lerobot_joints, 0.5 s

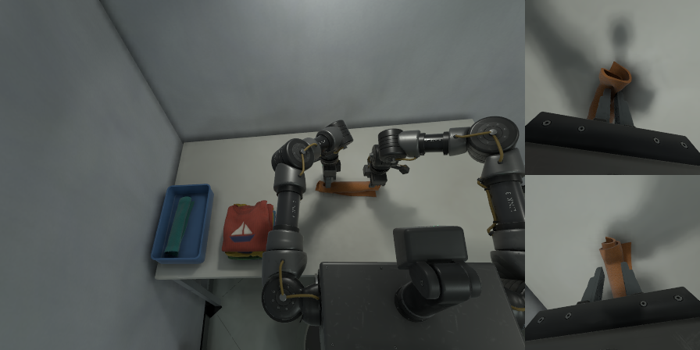R joints 107 6 -115 94 -64 7 87, 554 -56 73, 15 2 -99, -99 -1 -15, 31. L joints 100 0 -125 61 -71 37 60, 574 106 28, -25 1 -97, 97 0 -25, 9. Torso joints 633. Base. Camera -62 203 1074, 55 14 -83, 5 -99 -14
{"right_j1.pos": 106.9, "right_j2.pos": 5.9, "right_j3.pos": -114.7, "right_j4.pos": 93.5, "right_j5.pos": -64.5, "right_j6.pos": 6.7, "right_j7.pos": 87.0, "right_grip.pos": 28, "left_j1.pos": 99.5, "left_j2.pos": 0.2, "left_j3.pos": -125.0, "left_j4.pos": 61.4, "left_j5.pos": -70.8, "left_j6.pos": 37.1, "left_j7.pos": 60.3, "left_grip.pos": 8, "t1.pos": 633.3, "forward.pos": 0.0, "left.pos": 0.0, "turn_left.pos": 0.0}

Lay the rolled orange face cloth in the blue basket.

{"right_j1.pos": 103.7, "right_j2.pos": -2.1, "right_j3.pos": -119.9, "right_j4.pos": 67.5, "right_j5.pos": -69.5, "right_j6.pos": 32.0, "right_j7.pos": 69.6, "right_grip.pos": 28, "left_j1.pos": 99.5, "left_j2.pos": 0.2, "left_j3.pos": -125.1, "left_j4.pos": 61.4, "left_j5.pos": -70.8, "left_j6.pos": 37.0, "left_j7.pos": 60.3, "left_grip.pos": 4, "t1.pos": 633.2, "forward.pos": 0.0, "left.pos": 0.0, "turn_left.pos": 0.0}
